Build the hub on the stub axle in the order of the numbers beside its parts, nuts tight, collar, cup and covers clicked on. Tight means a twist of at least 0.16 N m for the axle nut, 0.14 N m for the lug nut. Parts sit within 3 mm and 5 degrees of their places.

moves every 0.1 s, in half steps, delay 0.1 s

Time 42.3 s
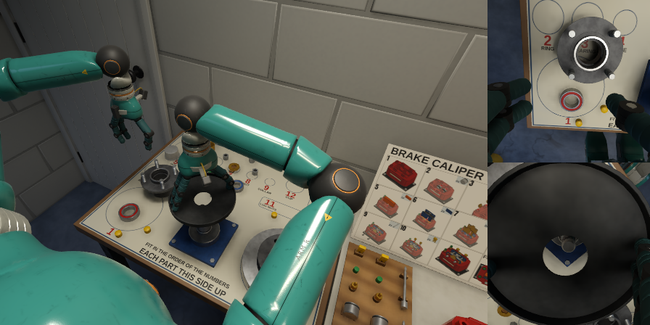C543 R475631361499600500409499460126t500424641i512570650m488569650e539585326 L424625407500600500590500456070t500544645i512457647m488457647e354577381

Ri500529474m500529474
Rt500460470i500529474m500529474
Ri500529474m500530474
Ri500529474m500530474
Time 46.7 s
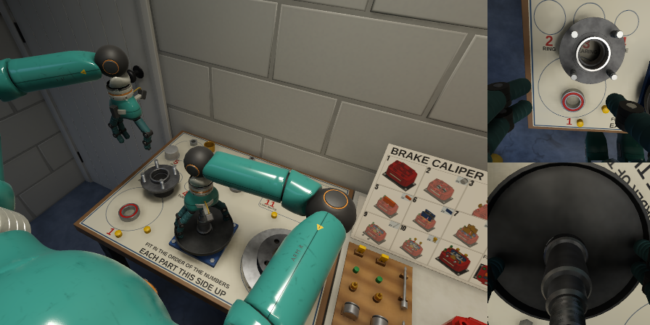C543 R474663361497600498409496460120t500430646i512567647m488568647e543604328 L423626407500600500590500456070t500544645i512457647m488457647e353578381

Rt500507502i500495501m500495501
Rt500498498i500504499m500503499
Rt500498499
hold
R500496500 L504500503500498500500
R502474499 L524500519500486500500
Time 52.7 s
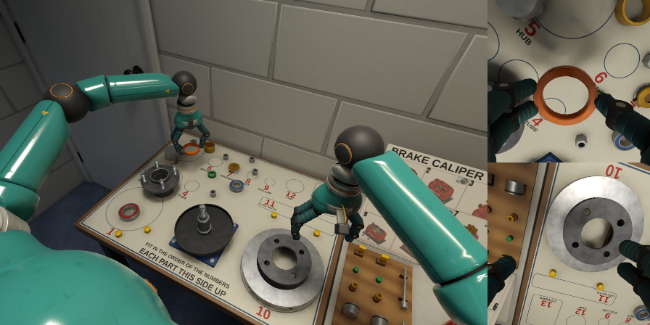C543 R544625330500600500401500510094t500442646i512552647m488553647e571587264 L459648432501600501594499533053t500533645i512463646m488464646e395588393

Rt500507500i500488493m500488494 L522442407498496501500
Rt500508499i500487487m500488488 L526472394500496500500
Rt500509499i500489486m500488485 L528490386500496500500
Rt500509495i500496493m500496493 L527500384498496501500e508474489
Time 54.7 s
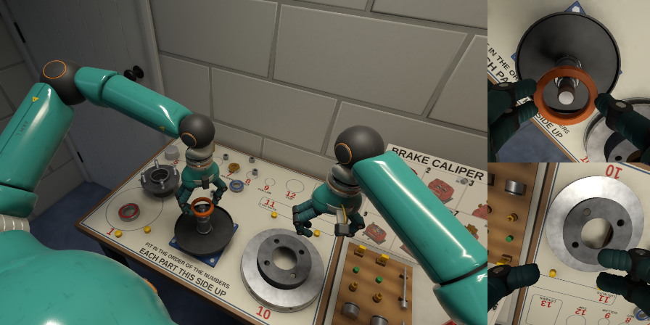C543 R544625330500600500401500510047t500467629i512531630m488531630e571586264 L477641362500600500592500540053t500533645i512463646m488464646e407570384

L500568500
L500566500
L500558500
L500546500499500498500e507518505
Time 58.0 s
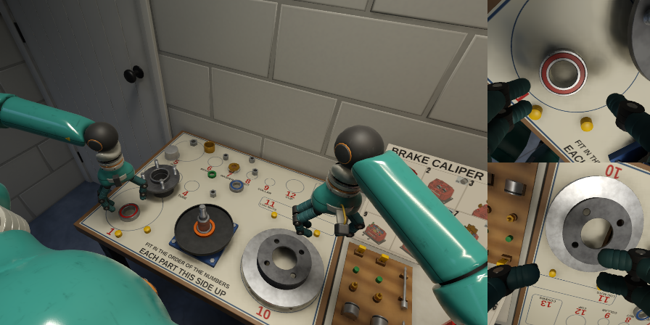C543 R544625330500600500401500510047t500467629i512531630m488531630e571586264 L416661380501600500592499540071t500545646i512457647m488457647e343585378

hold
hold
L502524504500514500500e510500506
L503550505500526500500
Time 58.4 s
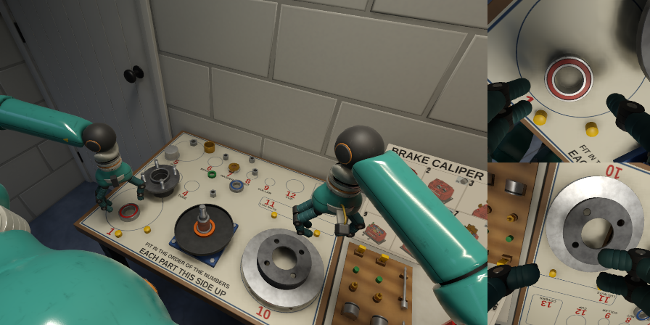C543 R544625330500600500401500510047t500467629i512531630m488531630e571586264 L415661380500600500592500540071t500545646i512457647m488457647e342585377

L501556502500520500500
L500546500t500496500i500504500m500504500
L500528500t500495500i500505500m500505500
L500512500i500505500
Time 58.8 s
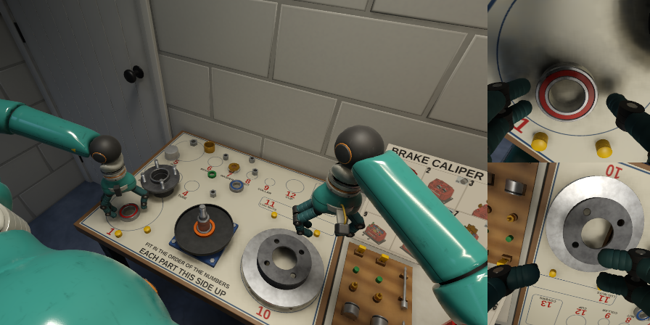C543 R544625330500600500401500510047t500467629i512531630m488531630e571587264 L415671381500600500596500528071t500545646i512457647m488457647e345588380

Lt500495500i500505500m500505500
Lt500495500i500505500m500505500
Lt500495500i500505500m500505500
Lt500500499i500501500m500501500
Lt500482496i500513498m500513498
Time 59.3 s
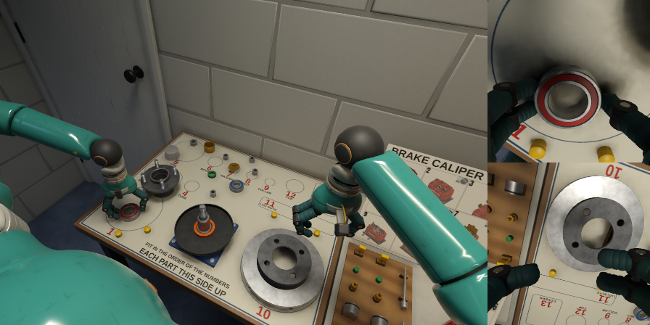C543 R544625330500600500401500510047t500467629i512531630m488531630e571587264 L415674381500600500596500528056t500537645i512464647m488464647e345588381

Lt500465488i500526493m500526493
Lt500453479i500536488m500537488
Lt500455479
Lt500455479i500538487m500538487
hold
L502494499
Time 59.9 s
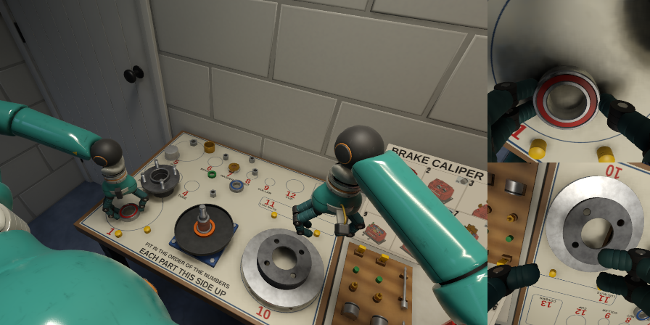C543 R544625330500600500401500510047t500467629i512531630m488531630e571587264 L415674381500600500596500528053t500534645i512465646m488464647e345588381

L504474498
L510452497
L528430492
L547418487e536462508
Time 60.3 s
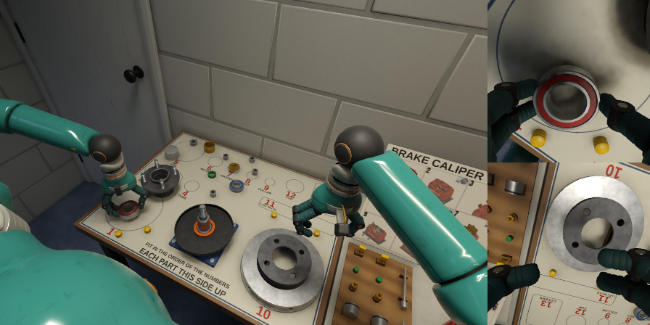C543 R544625330500600500401500510047t500467629i512531630m488531630e571587264 L416668380500600500596500528053t500534645i512465646m488464647e345587380

L561416482500502500500
L567418481
L569422477
L576428476501502502500
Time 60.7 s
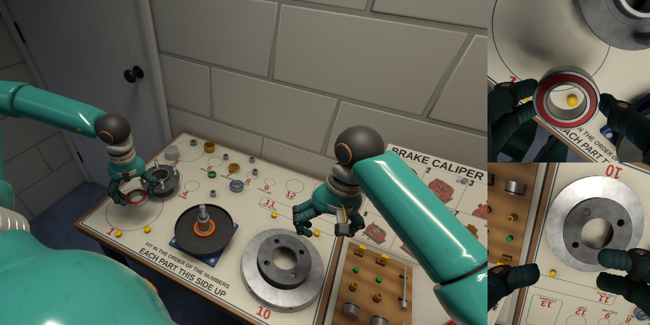C543 R544625330500600500401500510047t500467629i512531630m488531630e571586264 L427652377500600500596500527053t500534645i512465646m488464647e355578383

L585442473e591458509
L593456471500502500500e598462505
L598472471e603472503
L601486472e606484501
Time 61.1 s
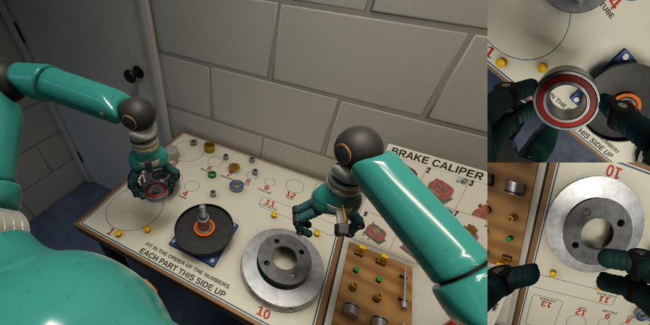C543 R544625330500600500401500510047t500467629i512531630m488531630e571587264 L448637371499600500597500526053t500534645i512465646m488464647e375570385

L600496470500502500500e606492496
L595498471e598494489
L576498476e577496487
L552498484e551500489
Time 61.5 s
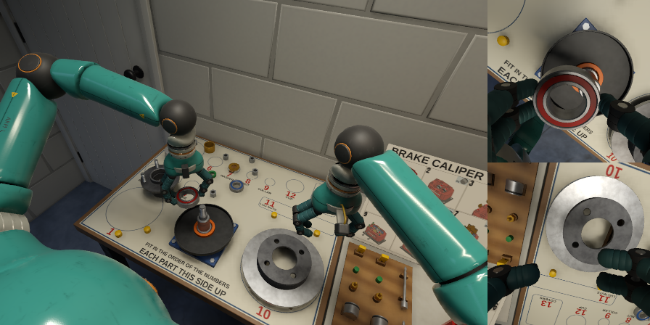C543 R544625330500600500401500510047t500467629i512531630m488531630e571587264 L470635364499600500597501525053t500534645i512465646m488464647e399567384

L526498493e524500494
L506500499499502498500
hold
hold
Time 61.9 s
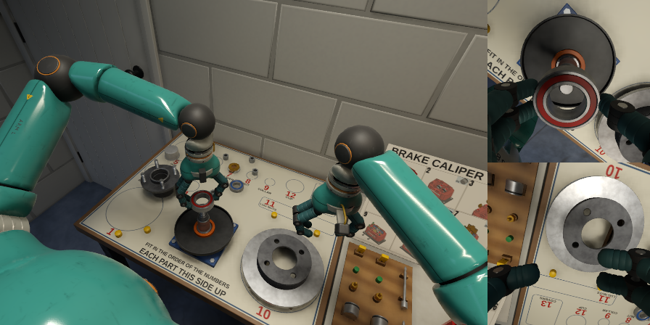C543 R544625330500600500401500510047t500467629i512531630m488531630e571587264 L477635362499600500597500524053t500534645i512465646m488464647e406567382

L500524500
L498548501
L498562501
L500562500
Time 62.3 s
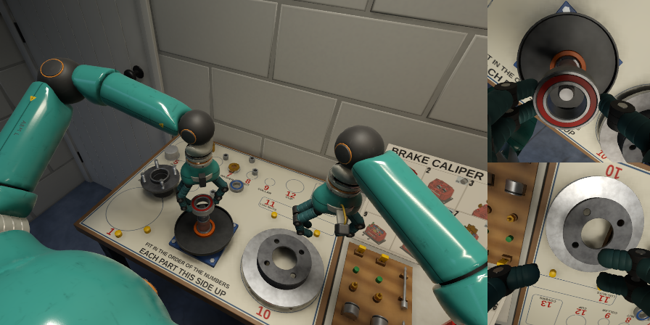C543 R544625330500600500401500510047t500467629i512531630m488531630e571587264 L477641362500600500597500524053t500534645i512465646m488464647e406570384

L499554498
L500544500
L500540500e511514503
L498544501e507516505
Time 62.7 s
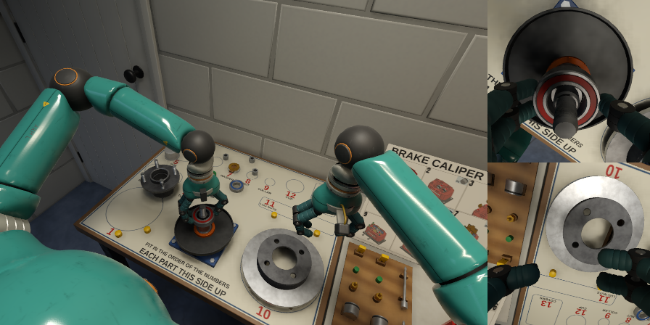C543 R544625330500600500401500510047t500467629i512531630m488531630e571587264 L477652362500600500597500524053t500534644i512465646m488464646e408575386

L498550501e510520506
L498552501
L498546501
L498542501
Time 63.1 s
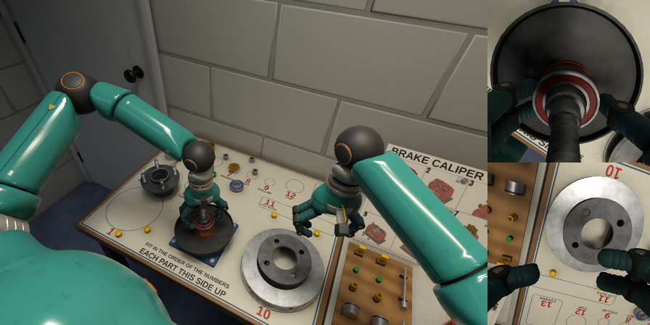C543 R544625330500600500401500510047t500467629i512531630m488531630e571586264 L477658362500600500597500524053t500534644i512464646m488464646e410578386

L498530501
hold
hold
L498512501500498500500t500476493i500520496m500520496
L498504501500496500500t500501500i500501500m500501500
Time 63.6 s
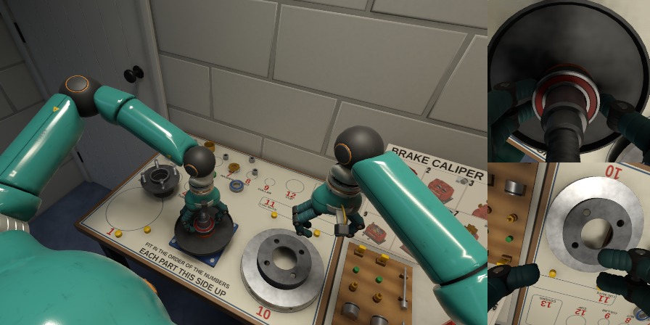C543 R544625330500600500401500510047t500467629i512531630m488531630e571586264 L477662362500600500597500524053t500534644i512465646m488464646e411579387

L498504501t500501500i500499500m500499500
Lt500502500i500498500m500498500
Lt500502500i500497500m500497500
L500494500t500507500i500493500m500494500
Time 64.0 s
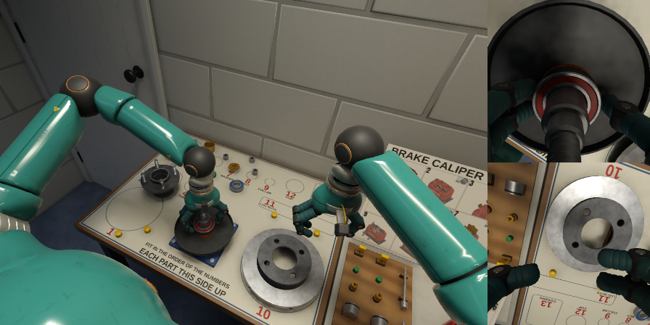C543 R544625330500600500401500510047t500467629i512531630m488531630e571586264 L477663362500600500597500525058t500537644i512463646m488462647e411579387

L500474500t500508501i500494500
L500448500t500506501i500497500m500497500
L500420500t500502501i500499500
L497404504500496500500
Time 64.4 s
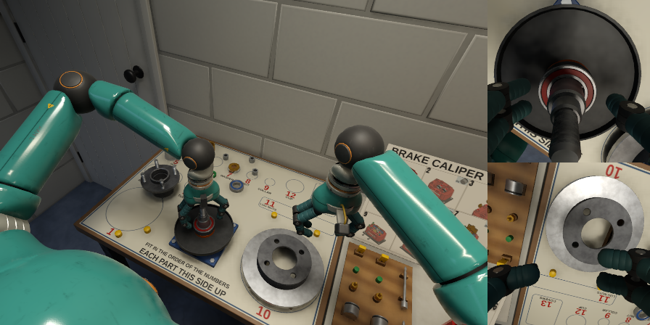C543 R544625330500600500401500510047t500467629i512531630m488531630e571586264 L477657362500600500597500525070t500544645i512457647m488457647e409577386

L489406522500476500500e468452483
L480422544500452500500t500496500i500504500m500504500
L470454568500428500500t500495500i500505500m500505500
L463482585500412500500t500495500i500505500m500505500
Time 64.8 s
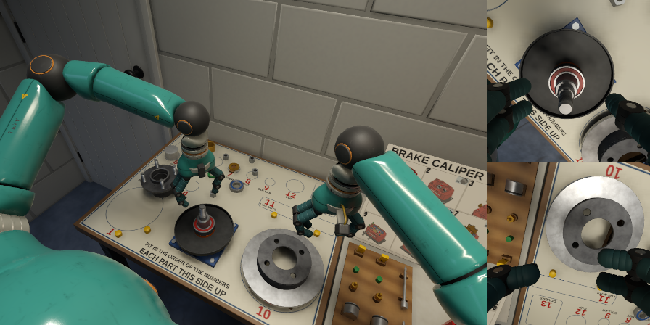C543 R544625330500600500401500510047t500467629i512531630m488531630e571587264 L474636369501600500587499550067t500543645i512458647m488458647e402567383

L461494590500408500500t500495500i500505500m500505500
L463496589500406500500t500499500i500501500m500501500e460496501
L462498587500406500500t500488498i500510499m500510499e465494498
L462496587500406500500t500498500i500503500m500503500
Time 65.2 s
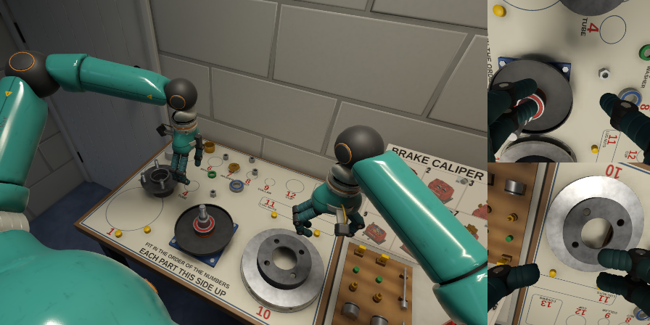C543 R544625330500600500401500510047t500467629i512531630m488531630e571587264 L465634389500600500533500594058t500538645i512463647m488463647e391566384

L462496587500408500500t500485497i500512498m500512498
L465496584500412500500t500503501i500498501m500498501
L471498565501430502500
L480498544503452501500i500495501m500495501
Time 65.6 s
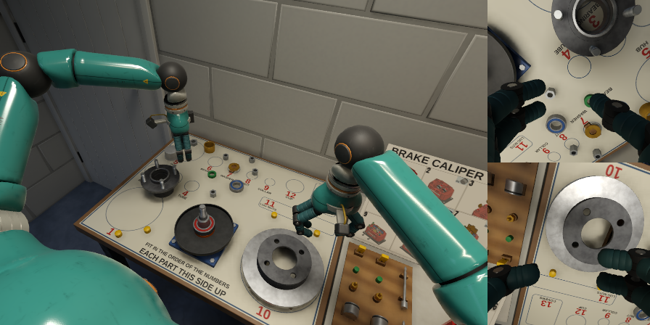C543 R544625330500600500401500510047t500467629i512531630m488531630e571587264 L456633407501600500466501594044t500530645i512470646m488470646e386567384

L490498523502476499500
hold
L500502500501500502500
hold
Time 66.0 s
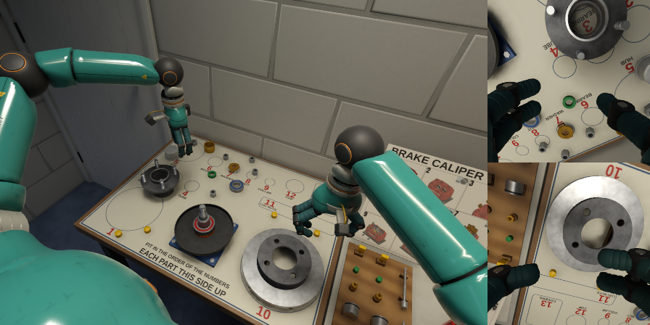C543 R544625330500600500401500510047t500467629i512531630m488531630e571587264 L454633412501600500451500587052t500535646i512466647m488466647e384567384

L502500499 B501501500
B509504500
B523509500
B537514500
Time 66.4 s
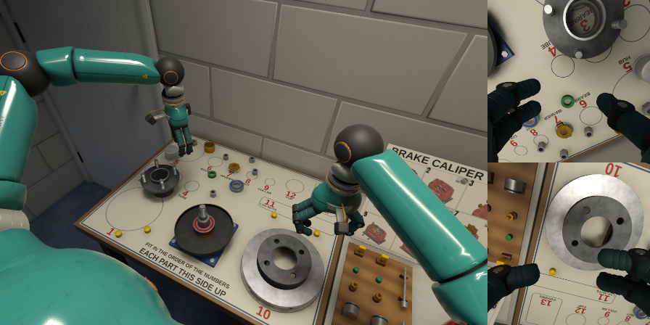C543 R544625332500600501401500510047t500467629i512531630m488531630e571587265 L454632413500600501452499587052t500535646i512466647m488466647e385567386

B543516500
B540515500
B529511500
B513505500
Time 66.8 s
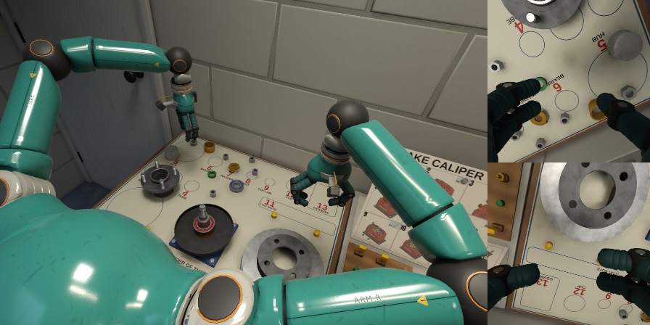C543 R545625351500600500401500510047t500467629i512531630m488531630e572587283 L456634432500600500452500587052t500535646i512466647m488466647e387567404

hold
hold
hold
hold
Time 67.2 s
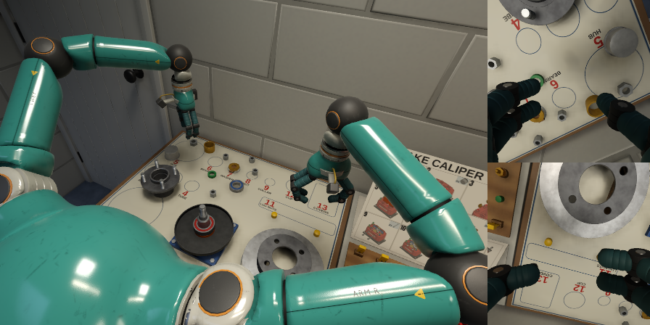C543 R546625353500600500401500510047t500467629i512531630m488531630e573587287 L456633434500600501452499588052t500535646i512466647m488466647e387567408

hold
hold
hold
L511518521500498500500
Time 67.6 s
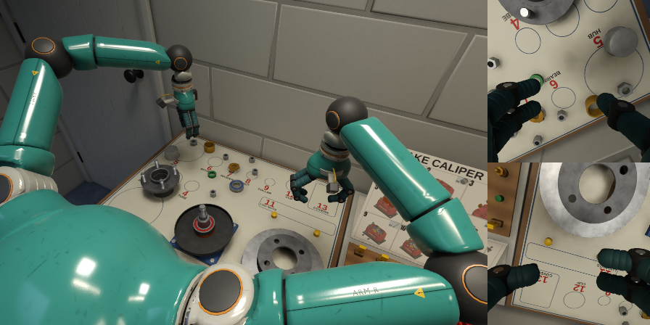C543 R546625353500600500401500510047t500467629i512531630m488531630e573587287 L456633435500600501452499588052t500535646i512466647m488466647e387567407

L521540545500494500500
L533560567500492500500
L542570580500490500500
L544576585500488500500
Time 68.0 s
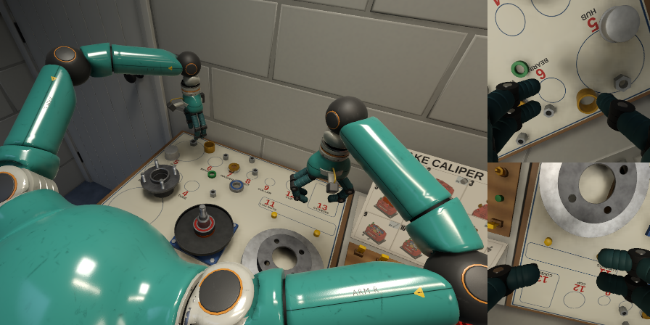C543 R546625353500600500401500510047t500467629i512531630m488531630e573587287 L462643446500600500448500585052t500535646i512466647m488466647e394573410

L542574584500488500500
L533560568502492499500
L524542546502494499500
L513520525
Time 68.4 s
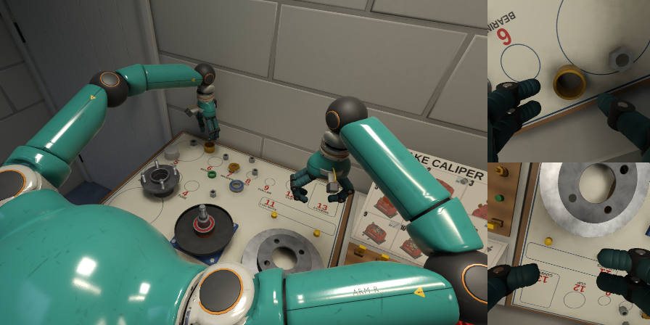C543 R546625353500600500401500510047t500467629i512531630m488531630e573587287 L470658462499600500441500581052t500535646i512466647m488466647e412589413

hold
hold
L500500500
L500502500
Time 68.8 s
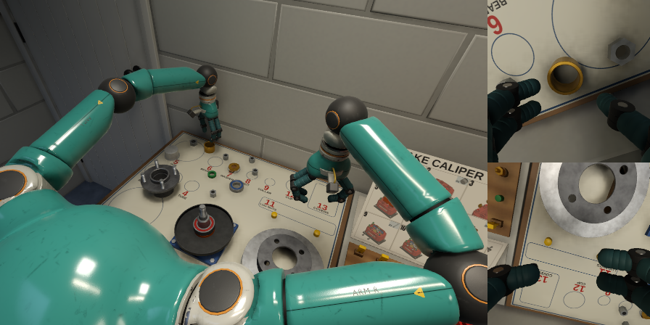C543 R546625353500600500401500510047t500467629i512531630m488531630e573587287 L471659464499600500441500580052t500535646i512466647m488466647e417593413

L497516495
L497530490
L496540493499500498500
L498540496
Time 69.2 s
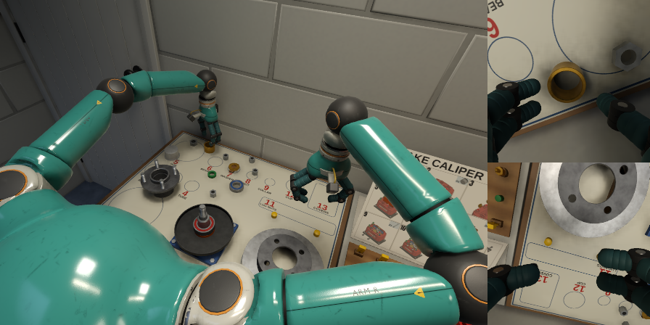C543 R546625353500600500401500510047t500467629i512531630m488531630e573587287 L470664463500600500441500580052t500535646i512466647m488466647e415593413

L502538499
L502532499t500496500i500504500m500504500
L500520500t500495500i500505500m500505500
L500508500t500495500i500505500m500505500
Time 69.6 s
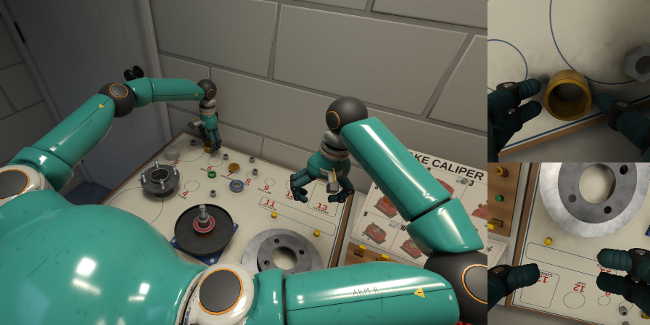C543 R546625353500600500401500510047t500467629i512531630m488531630e573587287 L470671462500600500441500580049t500534646i512467647m488467647e415597414

Lt500495500i500505500m500505500
Lt500495500i500505500m500506500
Lt500495500i500505500
Lt500499500i500501500m500501500
Lt500487496i500509497m500509497
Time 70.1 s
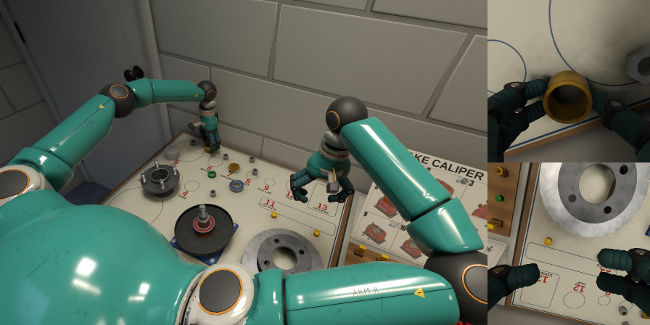C543 R546625353500600500401500510047t500467629i512531630m488531630e573587287 L470672462500600500441500580039t500529646i512472647m488473647e415598414

Lt500475491i500518494m500518494
Lt500467485i500525491m500525491
hold
Li500526491m500525491
